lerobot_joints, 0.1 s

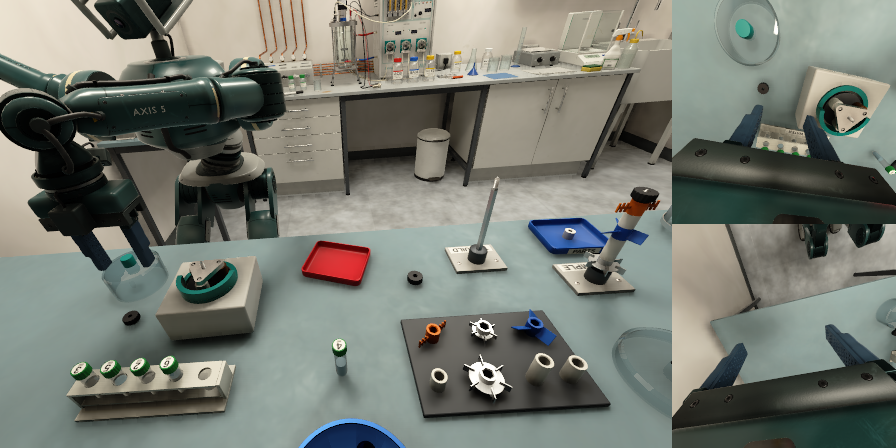R joints -3 124 27 101 -51 102 -155, 350 -373 1083, 0 0 -100, 0 100 0, 110. L joints 101 16 -92 63 98 -96 47, 567 92 919, 0 1 -100, -1 100 1, 58. Torso joints 261. Base. Camera 919 426 1203, -82 -2 -57, 2 100 -7
{"right_j1.pos": -3.5, "right_j2.pos": 124.3, "right_j3.pos": 27.0, "right_j4.pos": 100.9, "right_j5.pos": -51.2, "right_j6.pos": 102.0, "right_j7.pos": -155.4, "right_grip.pos": 100, "left_j1.pos": 100.9, "left_j2.pos": 16.1, "left_j3.pos": -91.7, "left_j4.pos": 62.7, "left_j5.pos": 98.3, "left_j6.pos": -96.0, "left_j7.pos": 47.5, "left_grip.pos": 52, "t1.pos": 260.5, "forward.pos": 0.0, "left.pos": 0.0, "turn_left.pos": 0.0}

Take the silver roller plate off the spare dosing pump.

{"right_j1.pos": -3.5, "right_j2.pos": 124.3, "right_j3.pos": 27.0, "right_j4.pos": 100.9, "right_j5.pos": -51.2, "right_j6.pos": 102.0, "right_j7.pos": -155.4, "right_grip.pos": 100, "left_j1.pos": 101.2, "left_j2.pos": 23.4, "left_j3.pos": -90.1, "left_j4.pos": 67.1, "left_j5.pos": 97.7, "left_j6.pos": -98.5, "left_j7.pos": 29.9, "left_grip.pos": 58, "t1.pos": 260.4, "forward.pos": -0.1, "left.pos": 0.0, "turn_left.pos": 0.0}
